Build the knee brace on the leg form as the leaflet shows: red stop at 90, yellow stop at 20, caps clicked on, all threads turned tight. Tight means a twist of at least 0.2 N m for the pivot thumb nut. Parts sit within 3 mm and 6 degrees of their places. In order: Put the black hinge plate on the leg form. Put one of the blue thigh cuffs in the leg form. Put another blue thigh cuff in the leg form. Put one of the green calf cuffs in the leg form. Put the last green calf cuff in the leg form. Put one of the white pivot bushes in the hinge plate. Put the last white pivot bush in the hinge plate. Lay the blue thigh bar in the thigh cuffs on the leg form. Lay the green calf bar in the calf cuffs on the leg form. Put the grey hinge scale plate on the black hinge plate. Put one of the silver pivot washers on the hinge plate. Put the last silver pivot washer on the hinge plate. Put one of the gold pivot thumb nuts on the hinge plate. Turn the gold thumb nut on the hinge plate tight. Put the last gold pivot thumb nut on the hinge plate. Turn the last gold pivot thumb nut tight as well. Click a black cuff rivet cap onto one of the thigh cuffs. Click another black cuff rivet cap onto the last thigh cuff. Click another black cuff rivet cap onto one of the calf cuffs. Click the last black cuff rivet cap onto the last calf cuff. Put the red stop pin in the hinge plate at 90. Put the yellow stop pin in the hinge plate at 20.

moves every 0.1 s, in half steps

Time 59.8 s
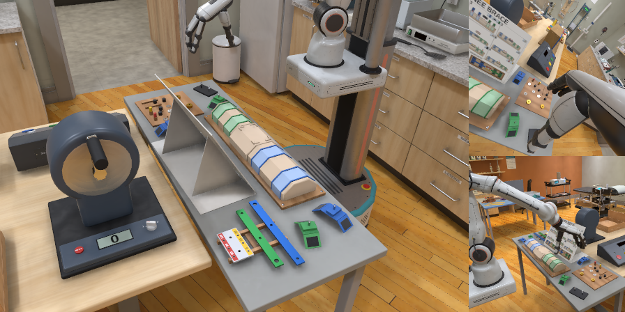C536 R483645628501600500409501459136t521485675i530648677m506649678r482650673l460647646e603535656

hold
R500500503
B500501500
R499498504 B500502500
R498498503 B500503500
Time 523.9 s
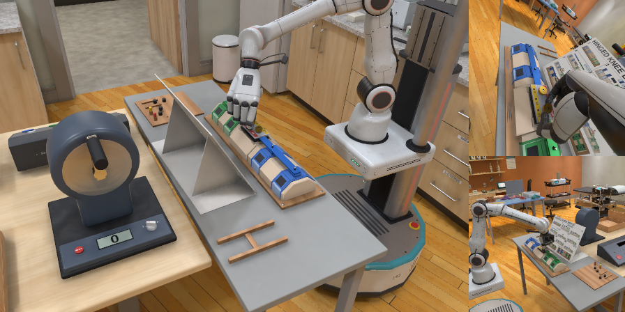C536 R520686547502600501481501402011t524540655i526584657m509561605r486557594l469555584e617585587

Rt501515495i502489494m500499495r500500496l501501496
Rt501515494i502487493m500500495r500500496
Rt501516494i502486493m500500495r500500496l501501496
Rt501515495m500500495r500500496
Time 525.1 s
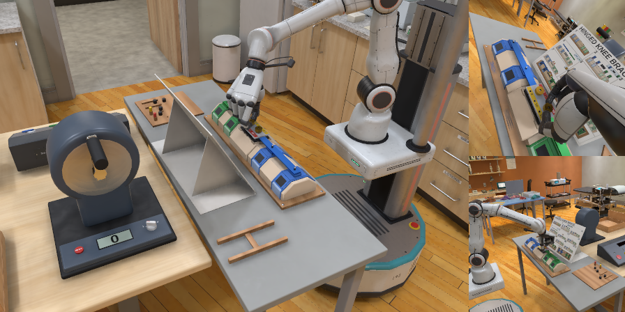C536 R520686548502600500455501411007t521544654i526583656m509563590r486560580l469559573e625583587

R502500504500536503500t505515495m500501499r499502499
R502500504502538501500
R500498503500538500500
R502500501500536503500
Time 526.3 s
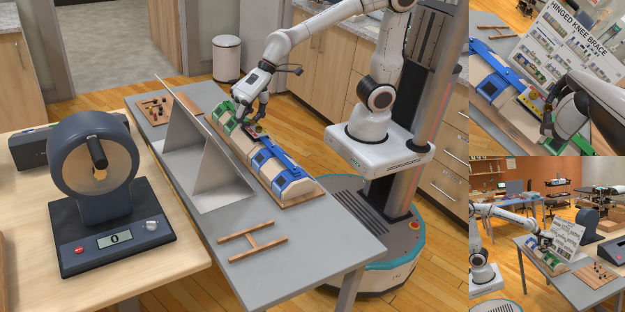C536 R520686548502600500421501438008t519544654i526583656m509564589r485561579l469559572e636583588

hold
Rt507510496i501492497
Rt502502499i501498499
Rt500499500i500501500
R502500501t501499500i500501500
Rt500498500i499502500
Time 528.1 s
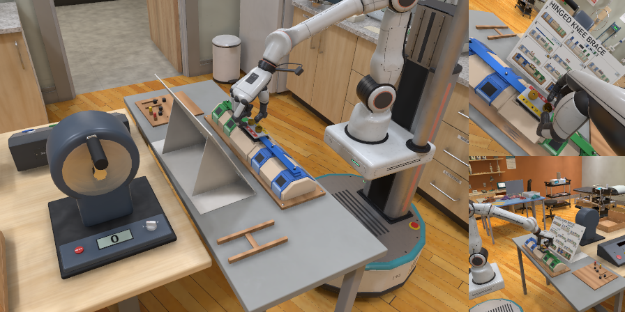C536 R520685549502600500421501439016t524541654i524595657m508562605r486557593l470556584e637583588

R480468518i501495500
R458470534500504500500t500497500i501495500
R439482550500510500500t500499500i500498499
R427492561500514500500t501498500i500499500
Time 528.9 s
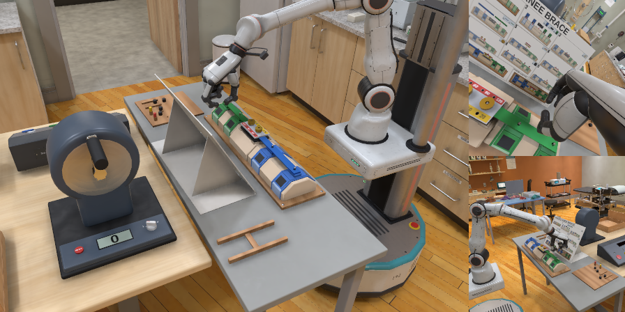C536 R491680572503600499411502454010t525544654i525588656m509562604r486557593l470555584e617585588

R416500565502518504500t500505498i500494498m500500498r500501498l500500498
R416502565500518503500t500501500i499500500m500500501r500500501l500500501
R416506565502518504500t500500501
R415508564502518504500
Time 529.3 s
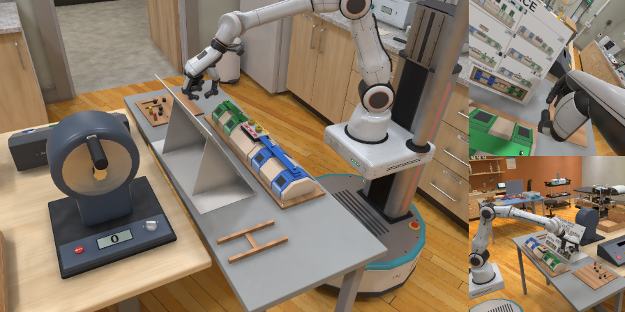C536 R472681586502600499406502466008t524546654i525588656m509562605r486557594l469555585e602590592

R412510560502518504500l501500500
R412514558500518503500
R416516555502518504500
R421516552502516504500
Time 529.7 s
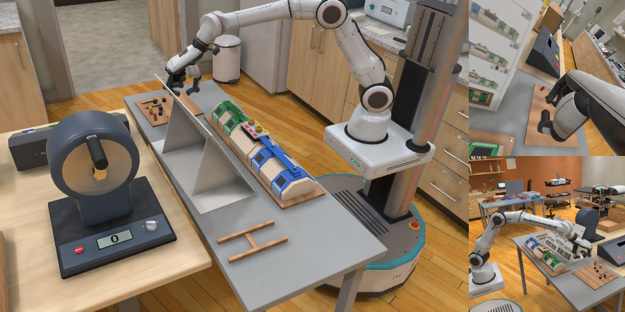C536 R456684597503600499403503477008t524546655i525588657m509562606r486557594l470555585e586599596

R426516545501514506500
R434516541501514506500
R443514535502512504500
R449514530502512504500
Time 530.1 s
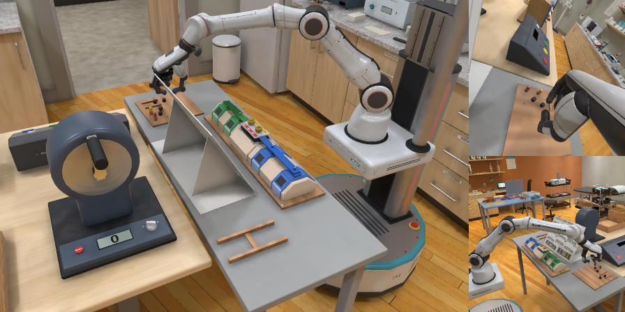C536 R440688608502600499401502488008t524546655i525588657m509562606r486557594l470555585e573611599

R454516526502510504500
R463518520500506503500
R474520516500504503500
R486520510
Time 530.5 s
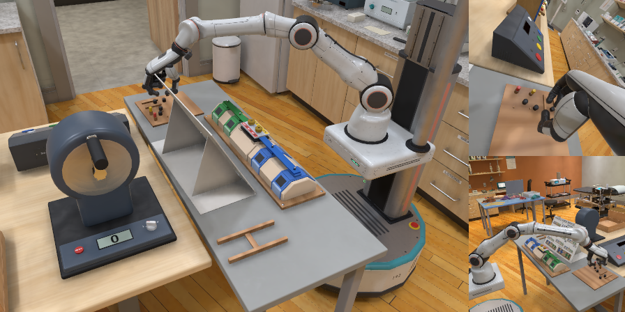C536 R432693612502600499400502493008t524546655i525588657m509562606r486557594l470555585e566620601

R493516503
R498512499
R501508498
hold
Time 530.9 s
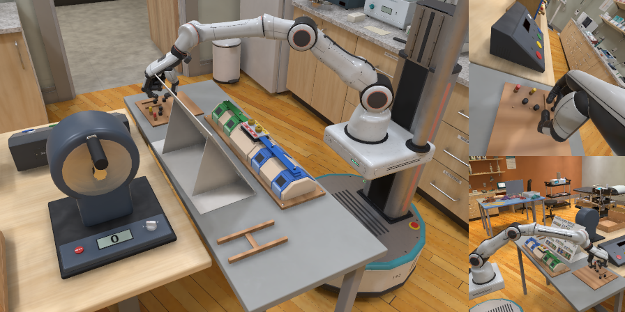C536 R431696612501600499400501493008t524546655i525588657m509562606r486557594l470555585e565622602

hold
R503496500
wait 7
R504496498
hold
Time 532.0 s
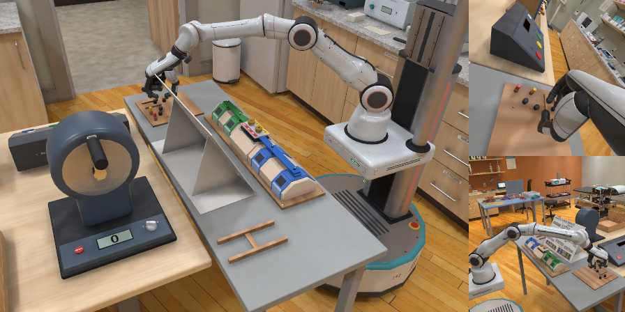C536 R432696612501600499400501493008t524546655i525588657m509562606r486557594l470555585e565621602

hold
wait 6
R497510490
R494520484
R494528484
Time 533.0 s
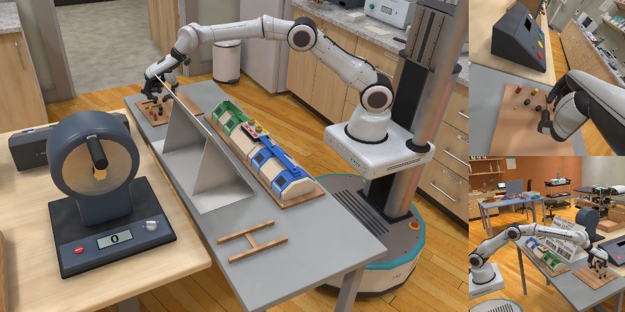C536 R431698611501600499400501493008t524546655i525588657m509562606r486557594l470555585e564622601

R497524488
R499522492
R501518496
R503512500i501500500
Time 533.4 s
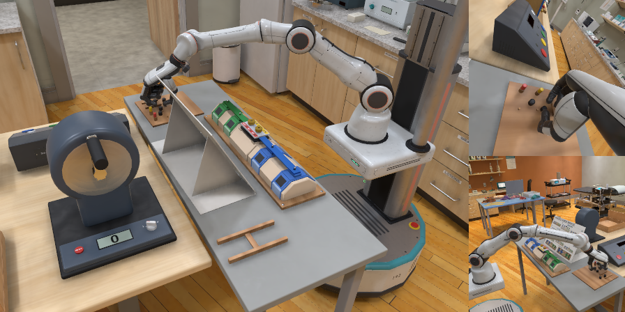C536 R430704609501600499400501493008t524546655i525588657m509562606r486557594l470555585e563624600

R503508500
Ri500499500
Ri499500500
hold
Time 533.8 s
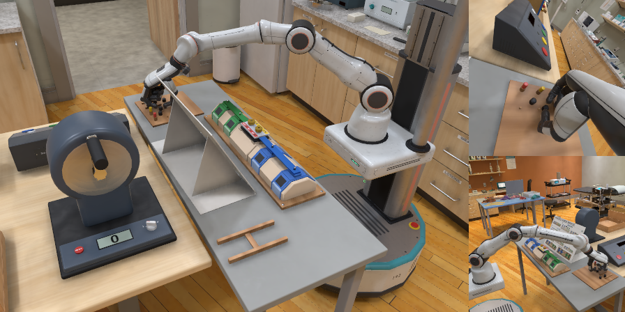C536 R430705609501600499400501493008t524545655i525588657m509562606r486557594l470555585e563624600

Rt500505500i500495500
hold
Rt500504500i501495500
Rt500503500i501495500
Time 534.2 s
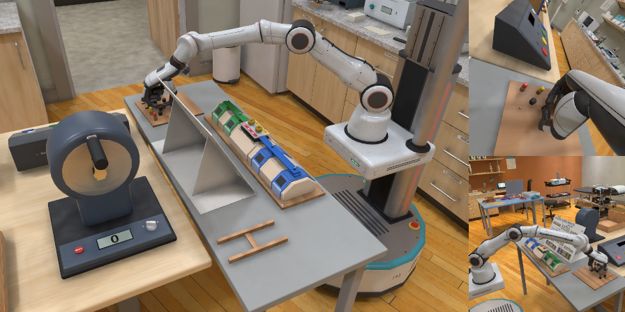C536 R430705609501600499400501493001t525550655i526583657m509562605r486557594l470555585e563624600

Ri501495500
Rt500503500i500494500
Rt500500499i500498499
Rt500503497i500497497m500500497r500501497l500501497
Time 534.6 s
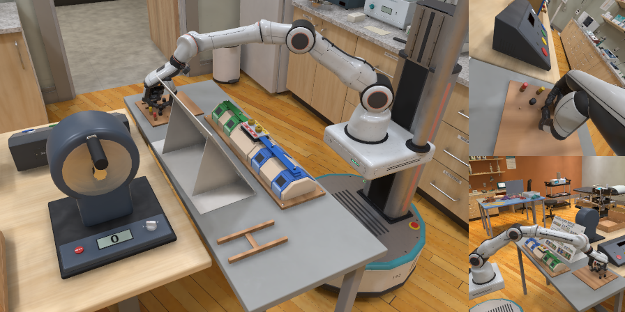C536 R430705609501600499400501493000t524550656i526581658m509562605r486557594l470555585e563624600

R503496500t501503497m500500495r500500496
R501490498t501506498i501495498r500500496l501500496
R501482498m500500495r500500496l501501496
R503476500t501507498i501494498m500500496r500500496
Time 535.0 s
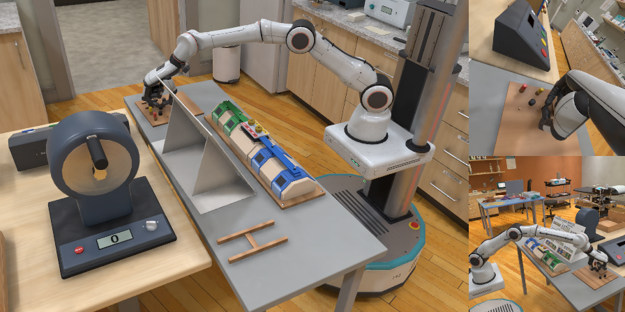C536 R430703609501600499400501493000t524551655i526580657m509562599r486557588l470557579e563624600

R503480500m500500496r500501496l500501497
R503488500t501508497i501493497m500500496r500501496l500501497
Rt501508496i501492496m500500496l500501497
Rt501509496m500501496r499501497l500501497
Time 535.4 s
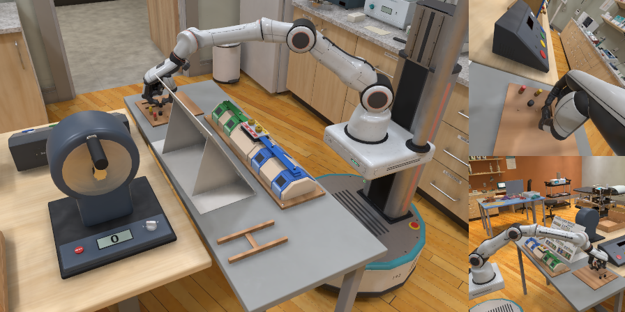C536 R430701609501600499400501493000t524551655i526580657m509562593r486558583l469558575e564623600

hold
Rm500501497r500501497l500501498
hold
Rm500501498r500502498
hold
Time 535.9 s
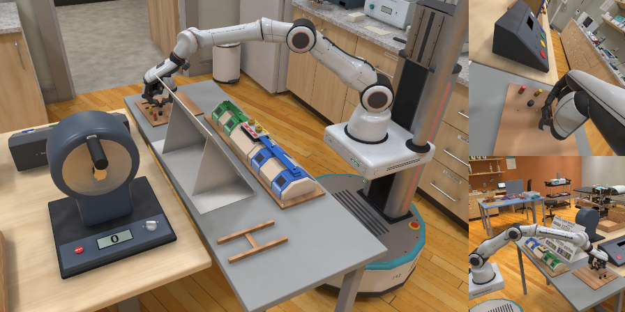C536 R430701609501600499400501493000t524551655i526580657m509564589r486560580l469559573e564623600

R503486500
R503464500
R513444492
R532436483
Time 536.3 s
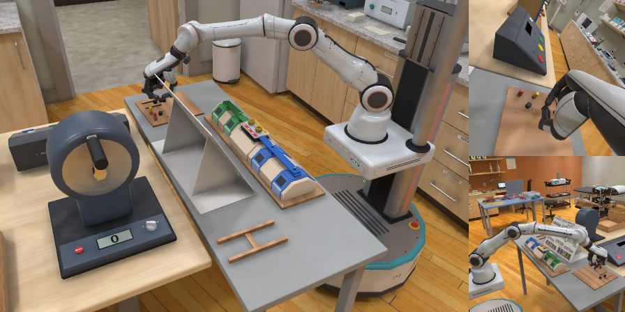C536 R431695608501600499400501493000t524551655i526580657m509564589r486560580l469559573e565621600

R555440471
R577448462498500499500
R591460455498500499500
R595470453
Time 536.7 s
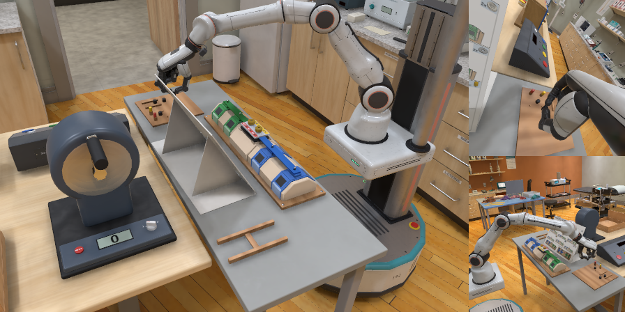C536 R448683599499600499400499493000t524551655i526580657m509564589r486560580l469559573e580604596

R595476450498500499500
R595478450
R594482444
R590484436500498497500
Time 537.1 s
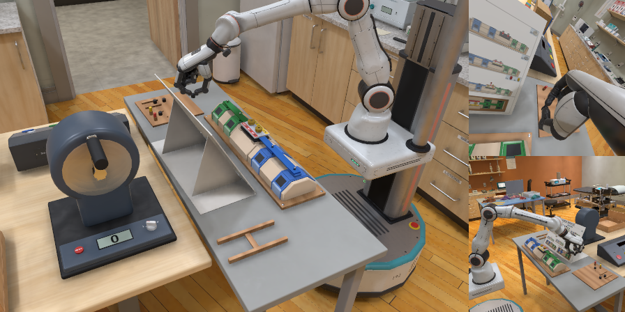C536 R468679588498600498400498493000t524551655i526580657m509564589r486560580l469559573e600591591

R585488430
R580490427
R576494422498500499500
R572498416
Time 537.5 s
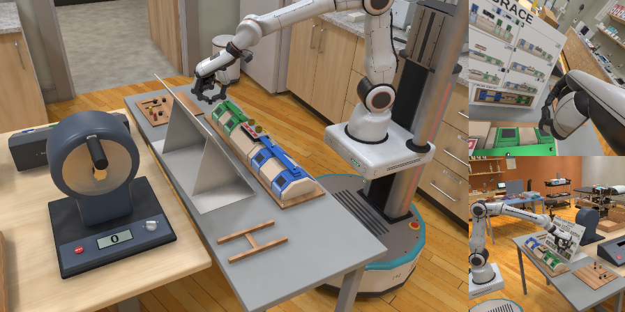C536 R485677571497600498400497493000t524551655i526580657m509564589r486560580l469559573e617585587

R571500415
R570500412498498496500
R569498414
R567500413
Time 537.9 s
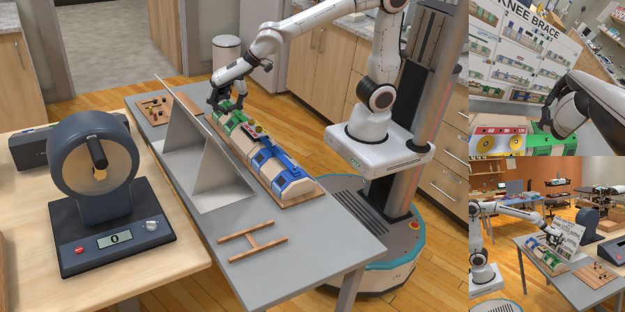C536 R500677553498600498400497493000t524551655i526580657m509564589r486560580l469559573e629583586

R569500411498500499500
R569500414
R569500414497498498500
R567500413
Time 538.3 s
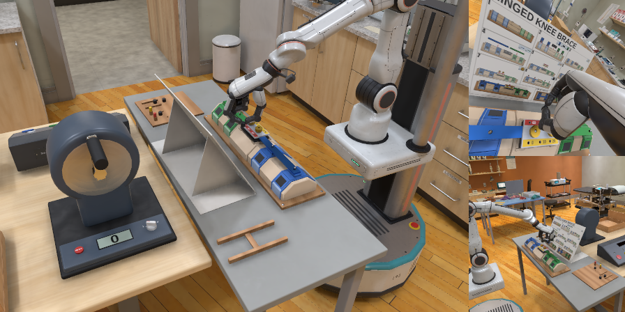C536 R515677534497600497400497493000t524551655i526580657m509564589r486560580l469559573e637583587

R567500413497498498500
R568500416
R568500416
R567500417497500498500
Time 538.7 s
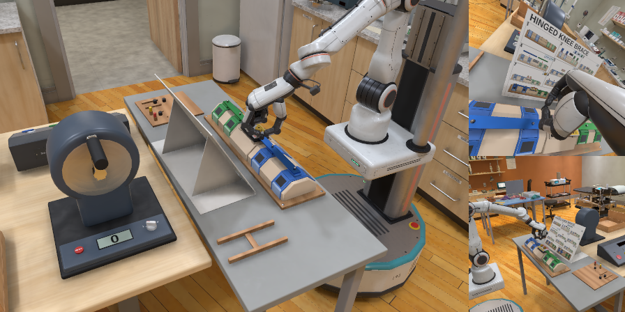C536 R529677516496600496400496493000t524551655i526580657m509564589r486560580l469559573e639583589

R562502421
R558502426
R552502434498498499500
R546500442
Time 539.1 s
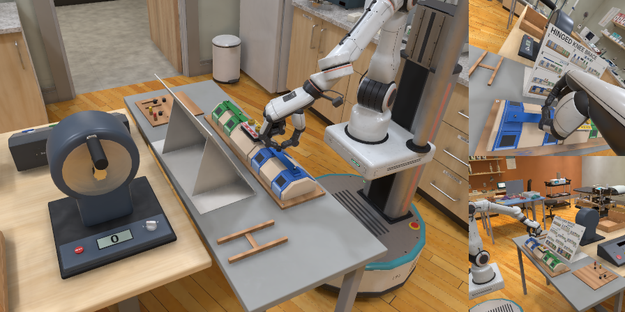C536 R540677502496600495400495493000t524551655i526580657m509564589r486560580l469559573e638583588

R542502449
R535504454
R530506462
R525506469
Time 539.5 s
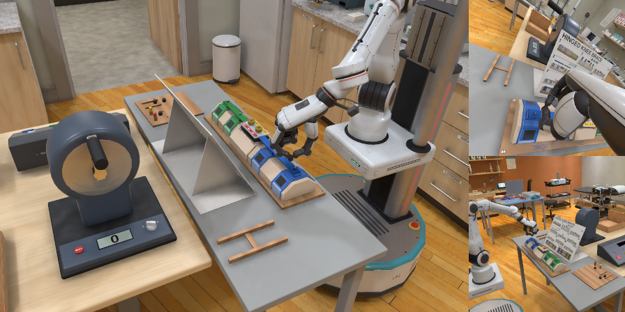C536 R548678490496600495400496493000t524551655i526580657m509564589r486560580l469559573e635583585

R519508477
R512510487
R506512495
R503508500498500499500t500507496i501494497r499501499l500500499
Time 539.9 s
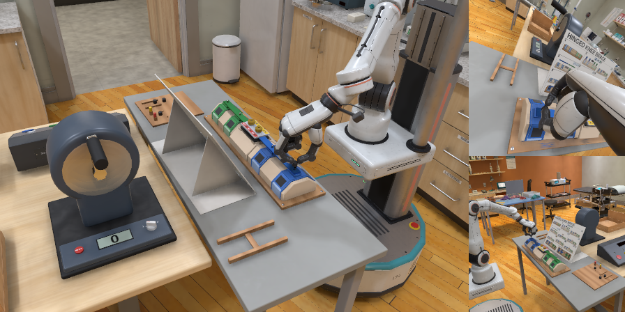C536 R551681487496600495400496493000t524551655i526580657m509564589r486560580l469559573e634583583

Rt500505497i501496498r500501500l501500500
R500500503m500500502r500500501l501499501
Rm500499502r500500502l501499502
Rt500504498m500499502
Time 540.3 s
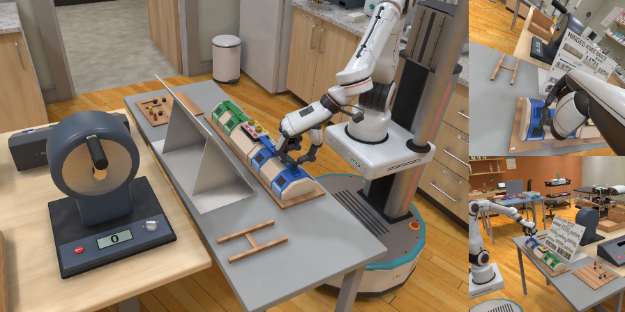C536 R551681487497600495400496493000t524551655i526580657m509563591r486561581l469559574e634583583

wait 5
R499498502
R498498503
hold
hold
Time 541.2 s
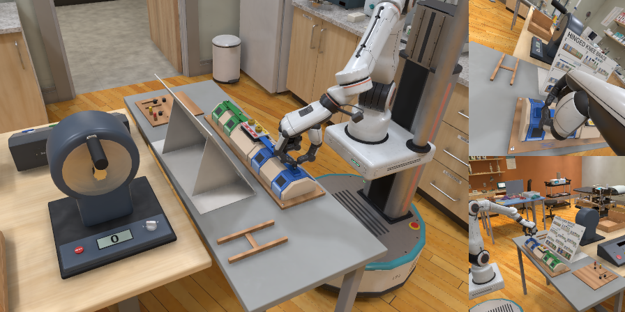C536 R550681488497600495400496493000t524551655i526580657m509563591r486561581l469559574e634583583

R500500503
hold
hold
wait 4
R500500503497500500500
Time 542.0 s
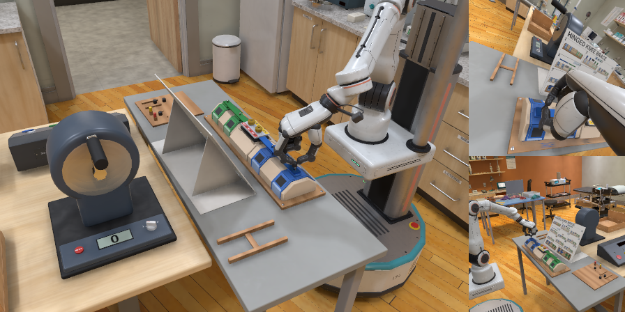C536 R550681488497600494400496493000t524551655i526580657m509563591r486561581l469559574e634583583

R502504504496500502500
R502506504496500502500
R500506503
R499506502
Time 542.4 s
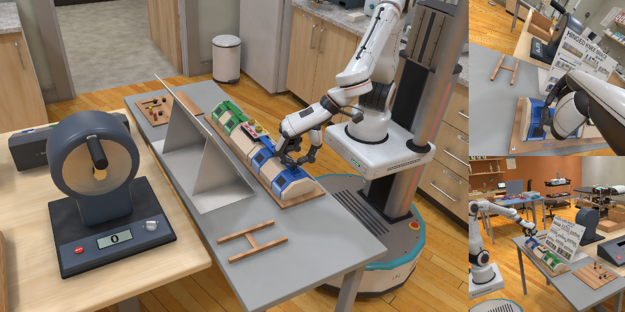C536 R551682488496600492400495493000t524551655i526580657m509563591r486561581l469559574e635583584

R499506502
Rm500500501r500499501
R499502502t501505498i501495497r499500500
Rm500501499r500500499
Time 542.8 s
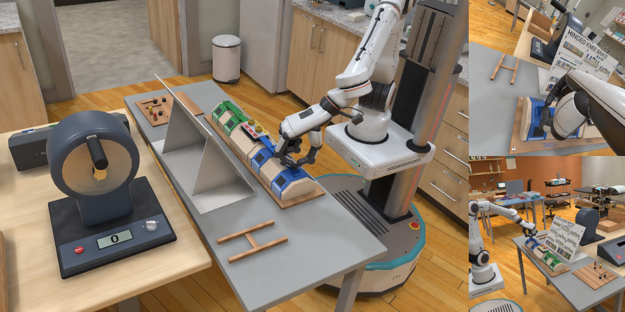C536 R551684488496600492400495493000t524551654i526580657m509563592r485560582l469558574e635583583

Rl500500499
Rt501506498i501494497m500501498r500501498l500501499
Rt501507498l500501499
Rt501508497i501493496m500500499
